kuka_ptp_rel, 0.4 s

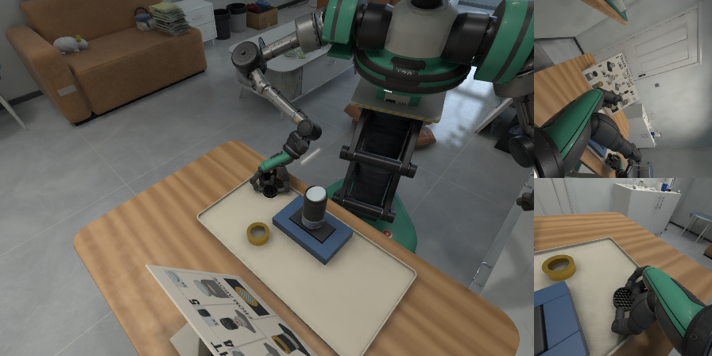R joints 56 62 -79 125 13 -90 148, 473 -257 3, 43 15 -89, 33 -94 0, 25, tips 16 19 107, 16 75 107, 6 43 67, -10 40 60, -21 40 54. L joints 15 32 24 118 97 -64 70, 495 239 334, 12 -98 17, -95 -6 32, 96, tips 15 12 123, 21 -106 124, 4 -106 125, -13 -107 122, -28 -104 102. Torso joints 206. Base. Camera 991 11 667, -62 -33 -71, -44 90 -3

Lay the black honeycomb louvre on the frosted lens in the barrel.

R: PTP_REL {A1 0.64, A2 2.08, A3 0.50, A4 1.94, A5 0.64, A6 1.80, A7 -2.41}
R: GRIP(9.7)
R: SET_middle({middle_x 0.0, middle_y 1.1, middle_z -3.9})
R: SET_ring({ring_x 0.1, ring_y 0.9, ring_z -2.2})
R: SET_little({little_x -0.6, little_y 1.8, little_z -3.4})
L: PTP_REL {A1 -0.06, A2 -0.01, A3 0.05, A4 0.09, A5 0.00, A6 0.00, A7 0.02}
